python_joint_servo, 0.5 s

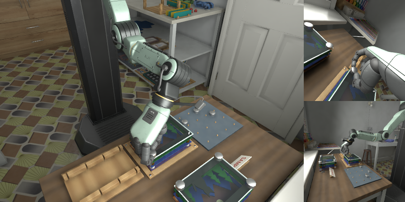R joints 5 35 61 -35 -84 72, 734 -165 790, 0 0 -100, 23 -97 0, 3, tips 12 40 129, 34 72 131, 8 53 84, -13 51 74. Torso joints 615. Base. Camera 1057 -388 1304, -65 45 -61, 57 83 1
arm.servo_j([0.083, 0.612, 1.073, -0.610, -1.473, 1.250])
arm.gripper.move(0.003)
arm.move_thumb(0.012, 0.040, 0.129)
arm.move_index(0.034, 0.072, 0.131)
arm.move_middle(0.008, 0.053, 0.084)
arm.move_ring(-0.013, 0.051, 0.074)
torso.move(0.615)
base.move(0.000, 0.000, 0.000)

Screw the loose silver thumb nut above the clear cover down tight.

arm.servo_j([0.082, 0.611, 1.073, -0.611, -1.473, 1.251])
arm.gripper.move(0.000)
arm.move_thumb(0.023, 0.042, 0.126)
arm.move_index(0.025, 0.070, 0.129)
arm.move_middle(0.008, 0.053, 0.083)
arm.move_ring(-0.013, 0.051, 0.073)
